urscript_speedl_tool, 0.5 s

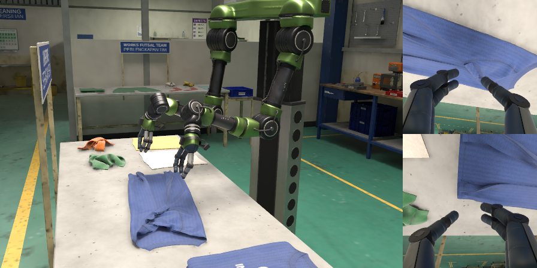R -271 485 1726, -25 96 -14, 47 -1 -88, 40, tips 0 -29 145, 12 27 147, -12 28 146. L -68 480 1380, -28 95 -9, 39 3 -92, 40, tips 0 29 146, 12 -28 146, -12 -28 147. Base. Camera 1441, 0 23 97, 100 -1 0

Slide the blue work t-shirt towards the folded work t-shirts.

speedl(in_tool([0.002, -0.006, 0.010, -0.01, -0.21, 0.61]), a=5) # right
rq_move(174) # right
set_thumb([0.000, 0.000, 0.000]) # right
set_index([0.000, 0.000, 0.000]) # right
set_middle([0.000, 0.000, 0.000]) # right
speedl(in_tool([0.014, -0.057, 0.008, 0.02, -0.18, -0.50]), a=5) # left
rq_move(174) # left
set_thumb([0.000, 0.000, 0.000]) # left
set_index([0.000, 0.000, 0.000]) # left
set_middle([0.000, 0.000, 0.000]) # left
set_base([0.000, 0.000, 0.000])
